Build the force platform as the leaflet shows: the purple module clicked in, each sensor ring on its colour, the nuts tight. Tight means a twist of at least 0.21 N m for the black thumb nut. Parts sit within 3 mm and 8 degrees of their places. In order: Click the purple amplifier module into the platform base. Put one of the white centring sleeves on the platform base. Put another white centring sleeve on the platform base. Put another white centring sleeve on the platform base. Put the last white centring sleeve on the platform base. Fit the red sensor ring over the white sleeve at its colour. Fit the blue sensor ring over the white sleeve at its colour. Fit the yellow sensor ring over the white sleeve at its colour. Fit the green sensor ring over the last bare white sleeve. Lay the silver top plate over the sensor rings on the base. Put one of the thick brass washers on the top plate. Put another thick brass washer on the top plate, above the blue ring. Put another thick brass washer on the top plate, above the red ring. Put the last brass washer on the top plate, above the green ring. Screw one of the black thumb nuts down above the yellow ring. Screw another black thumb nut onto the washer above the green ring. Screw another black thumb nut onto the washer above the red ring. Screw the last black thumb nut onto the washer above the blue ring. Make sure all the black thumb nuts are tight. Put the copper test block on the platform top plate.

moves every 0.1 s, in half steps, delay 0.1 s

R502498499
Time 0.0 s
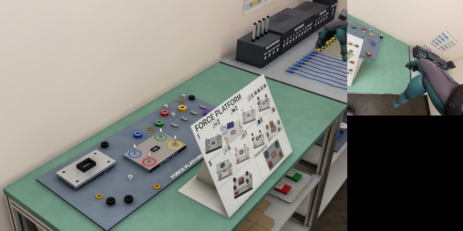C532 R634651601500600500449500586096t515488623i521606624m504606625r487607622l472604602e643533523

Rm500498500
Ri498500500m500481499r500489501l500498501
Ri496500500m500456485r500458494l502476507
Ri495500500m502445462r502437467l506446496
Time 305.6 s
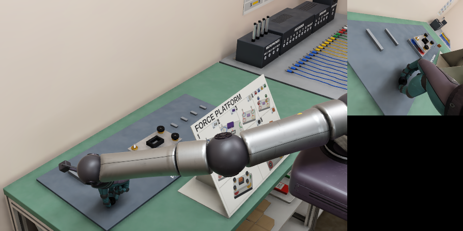C532 R455730501500600500531500595021t514527624i524562626m506563625r490540562l479540555e533653457

R503436504498488500500l500500498
R505416505498468500500
R509410521500446502500r500501497l500501498
R514416541500430502500e538416424
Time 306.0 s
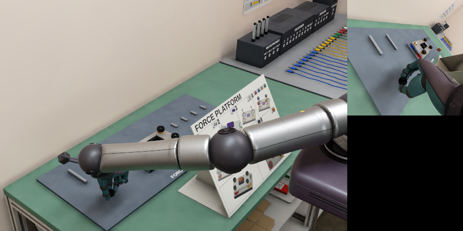C532 R455721502500600499522501598021t514527624i524562626m506563625r490540559l479540553e534647453

R519434564502420502500t502513497i499492498m500495498e534418443
R523456582502416500500t503514496i498491497r500501499l500501499
R525474593502416500500t503515496m500494497
R526488599502416502500r499501499l500501499
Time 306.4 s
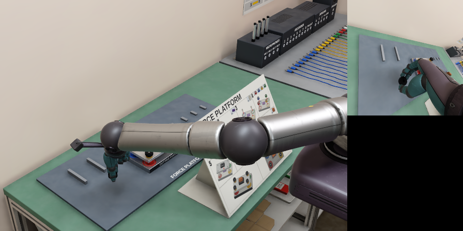C532 R457712510499600499485501599021t515527624i524562626m506563625r490541557l478541552e539634444

R526496601502416502500r499501499
R528500601502416502500m499495498
R528498599502416502500
R525496593502420502500
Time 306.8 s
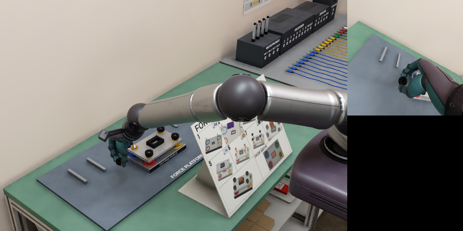C532 R461711527501600499438502579020t515527624i524562626m506562625r490542556l478542551e538615456

R520492588503422504500e534396762
R516488587501424504500e555432765
R514486589501426504500e570466757
R515486593501424504500e582498741
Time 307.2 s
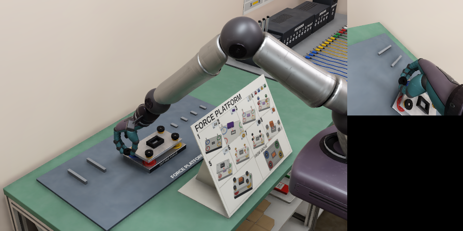C532 R465712541502600500411502546020t515527624i524562626m506562625r490542556l478542551e541597494

R515488593499424506500e584524714
R516492585499432506500e572540670
R514496569499446504500e556544626
R511500547498464502500e535536578
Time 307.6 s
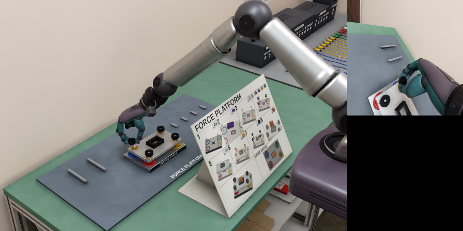C532 R467711554501600500400501508020t515527624i524562626m506562625r490542556l478542551e553598528

Re518524542
R504500512498492502500
Rt501514496m500496499r500501500
hold
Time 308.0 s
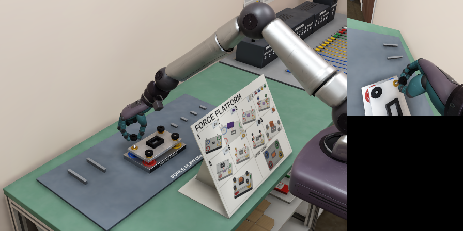C532 R467712558500600500400500497020t515527624i524562626m506562625r490542556l478542551e557602537

hold
hold
R504500497
R505504495
R507508493
